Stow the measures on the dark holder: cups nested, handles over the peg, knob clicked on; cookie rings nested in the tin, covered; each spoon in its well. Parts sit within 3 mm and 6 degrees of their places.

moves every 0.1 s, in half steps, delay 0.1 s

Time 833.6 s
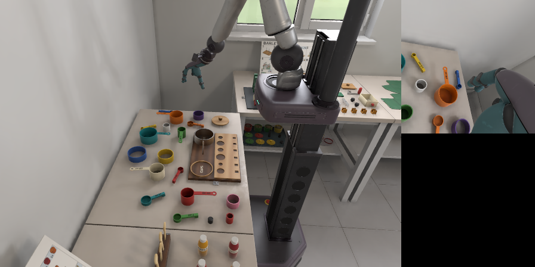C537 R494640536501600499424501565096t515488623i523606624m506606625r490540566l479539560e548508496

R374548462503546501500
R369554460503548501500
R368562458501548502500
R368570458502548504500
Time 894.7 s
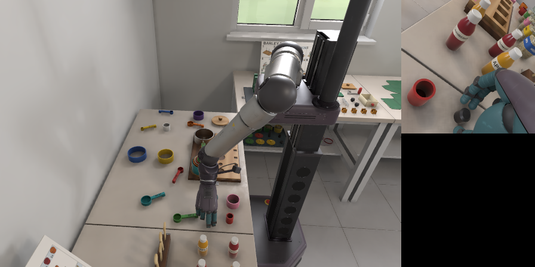C537 R516708396500600500498500400032t515523624i524571625m506570625r490540566l478539560e556583403

hold
Rt500504500i500495500m500496500
hold
Rt500504500i500495500m500496500
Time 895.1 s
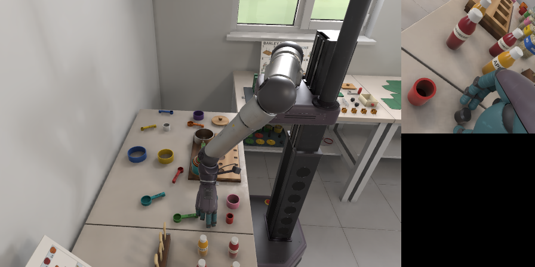C537 R516708396500600500498500400028t515525624i524568625m506568625r490540566l478539560e556583403

Rt500503500i500495500m500496500
Rt500503500i500495500m500496500
Rt500503500i500495500m500496500
Rt500504500i500494500m500495500
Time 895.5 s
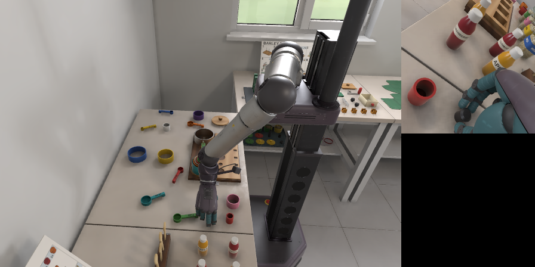C537 R516708396500600500498500400019t515529624i524562626m506563625r490540566l478539560e556583403

Ri500494500m500495500
Rt500499500i500496500m500495500
Rt500505499i499498499m500499499r500500499
Rt501512497i499496498m500497498r500500497l501500498
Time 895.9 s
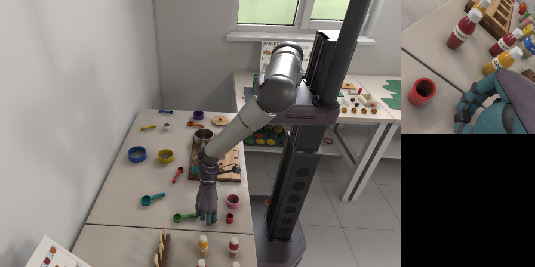C537 R516708396500600500498500400015t515529625i524557626m506559626r490540566l478539560e556583403

Rt501518494i498494497m499495497
Rt501516495r500500497l501501497
Rt501515495i498491497m500492497r500500497
Rr500500497l501500498
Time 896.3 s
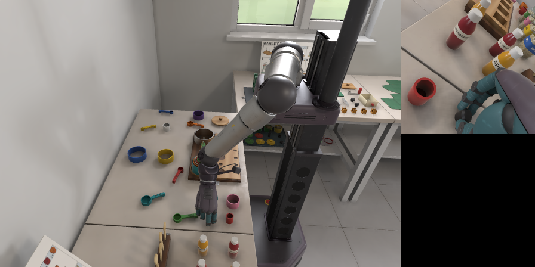C537 R516708396500600500498500400012t516533624i523558625m506560625r490540563l479540557e556583403

Rr500500497l500500498
Rr500500497l500500498
hold
Rr500501497l500501498
R501496502
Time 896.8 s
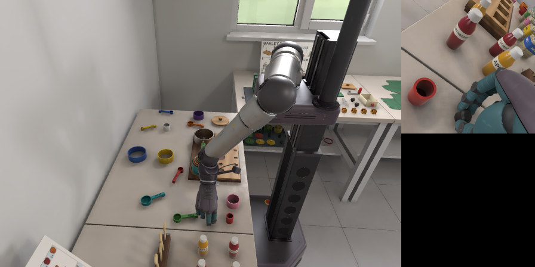C537 R516708396500600500498500400012t516532624i524558626m507560625r490540559l479540554e556583403

R502480504500502500500e510488497
R501460511500504500500r500501499l500501498
R501436529500512500500
R498420550500524500500
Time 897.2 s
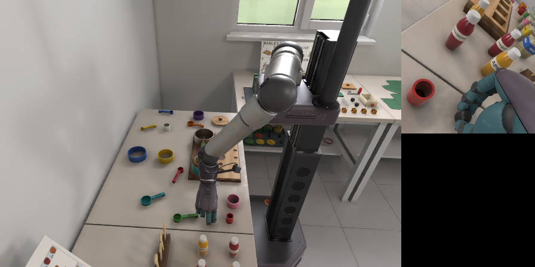C537 R516706396500600500497500400012t516532624i524558626m507560625r490541557l478541552e557582403

R496412578499538498500r499501499e503422510
R494412601499550498500e498424514
R493420622500558500500e491434518
R493430635500564500500e483444520
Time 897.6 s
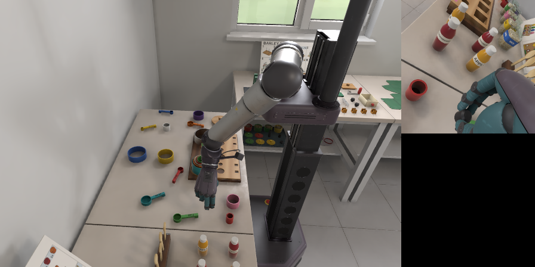C537 R515694405500600500481500402012t516532624i524558626m507560625r490542556l478542551e557571404

R492440642500568500500e471460523
R492448647502570499500e465470524
R492456647502572499500e457478526
R491464649502572499500e450488525
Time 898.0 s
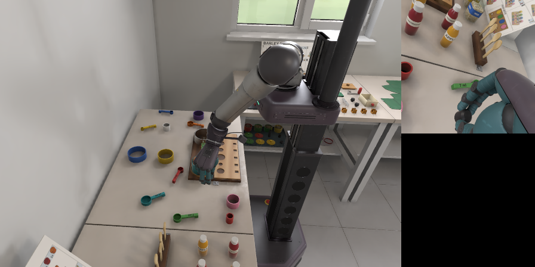C537 R514685423500600499453499412012t516532624i524558626m507560625r490542556l478542551e553563408

R492470651500574500500e437498531
R491474654500574500500e430506534
R493480653500574500500e424512540
R491484654502574499500e422516545
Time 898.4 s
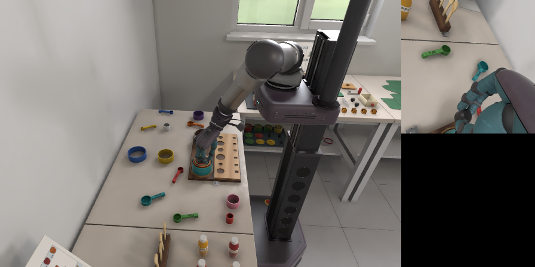C537 R512679448500600499420500440012t516532624i524558626m507560625r490542556l478542551e544562412

R492490651502574499500
R491496649503572501500
R494510637501566502500e415532559
R494522619501558502500e428546553
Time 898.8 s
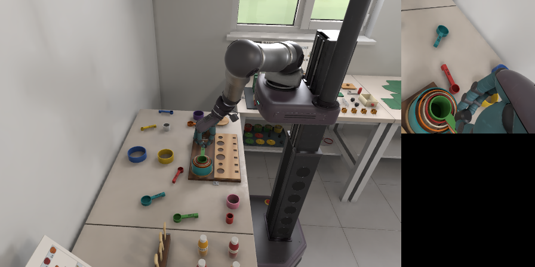C537 R510677471501600500403501474012t516532624i524558626m507560625r490542556l478542551e532565420

R498532586500542500500
R499536556500526500500
R501528529
hold
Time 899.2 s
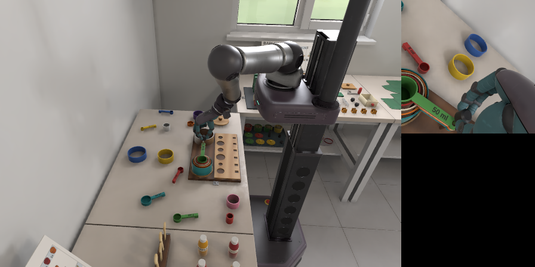C537 R509681486500600499400500500012t516532624i524558626m507560625r490542556l478542551e522572427

hold
R502502504502502499500
Rt500514496i499492497m499491496r500501500
hold
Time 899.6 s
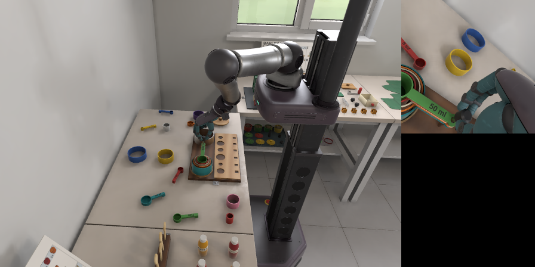C537 R509684488500600500400500502012t516532624i524558626m507560625r490542556l478542551e520574428

hold
Rt501518494i498492497
R500500500t502524491i497490496m499488494
R499502498t502525491i497489496
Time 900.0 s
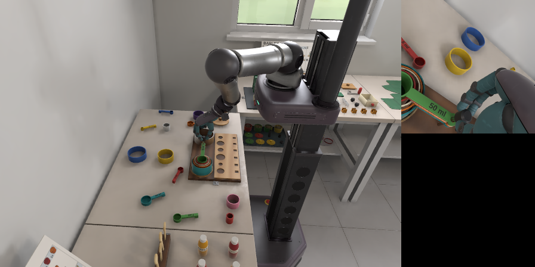C537 R509684488501600500400501503012t515532624i524557625m506559625r490543556l478542551e520574428

R499506498
R500510500i498488496
R501512502
R502514504
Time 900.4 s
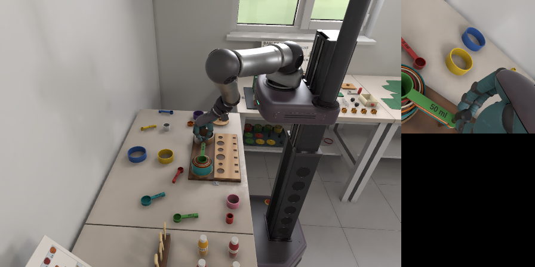C537 R509684487501600500400501503011t516533624i524557625m505559625r490543556l478542551e521574428

R504514503
R503514501
R503514501
R501512502499500503500
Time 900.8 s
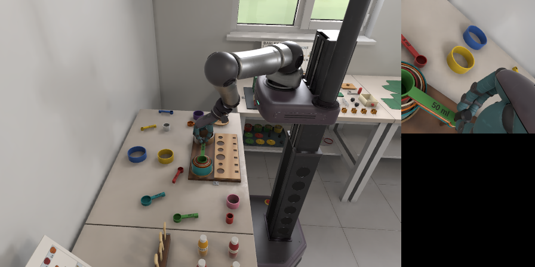C537 R509687488501600500400501503010t515533624i524557626m505559625r490543556l478542551e520576428

R501512502
R501514502
R501516502
R503518501
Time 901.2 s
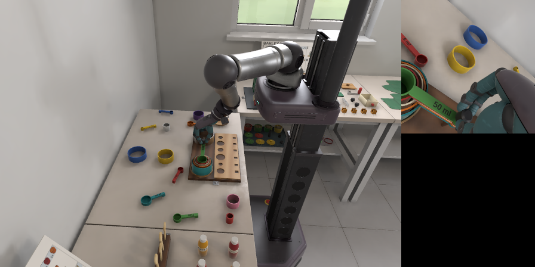C537 R509688488500600500400500503010t515533624i524556625m505559624r490543556l478542551e519578428

hold
R503514501
hold
hold
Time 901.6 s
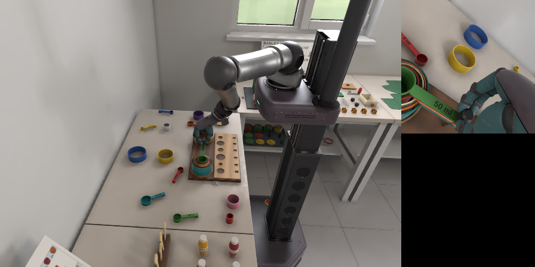C537 R509689488499600500400499503009t515533624i524555625m505558624r490543556l478542551e519579428

R503508501
R503504501
R503500501
R503498501e503498496
R501494502e503494496
R501490502e505492496
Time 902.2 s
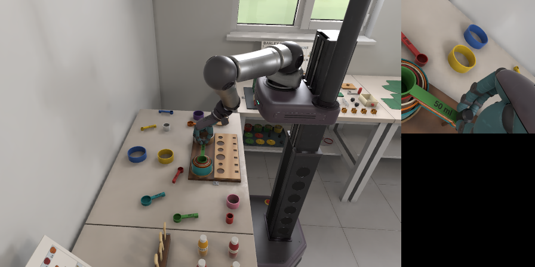C537 R509689488500600500400500503009t515533624i524555625m505559624r490543556l478542551e519579428

R501488502e505490496
R501484502
R503500501
hold
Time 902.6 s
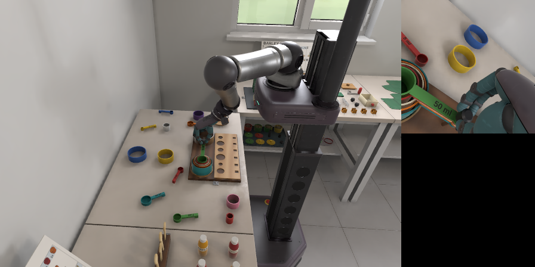C537 R509688488500600500400500503010t515533624i524556625m505559625r490543556l478542551e520579428

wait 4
Rt501513496i498494498m500494498
Rt500499500i500499500m500499500
Rt500498500i500502500m500502500
Rt500496500i500504500m500504500
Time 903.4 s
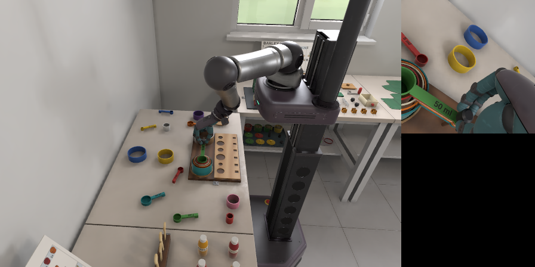C537 R509689488500600500400500503012t515531624i524557626m505559625r490543556l478542551e520579428

Rt500491500i500512500m500511500r500499502l500499501
Ri500515499m501512500r500500504l501497503
Rt500496500i500509500m501506500r500499504l500499504
Ri500503500r500497504l500499503
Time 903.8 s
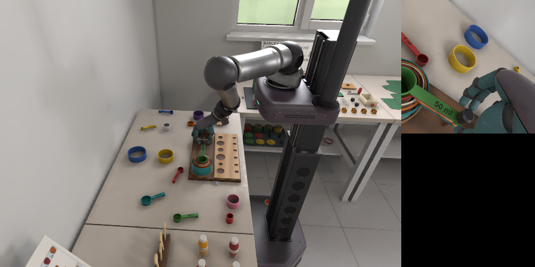C537 R509689487500600500400500503029t515524624i524567625m505569625r490542558l478541552e520579428

R501488502i500499500m500498500r500498504l500501504
R501470502t500501500r500499504l501499504
R490448503r500501503l501499504
R471430501r500500502
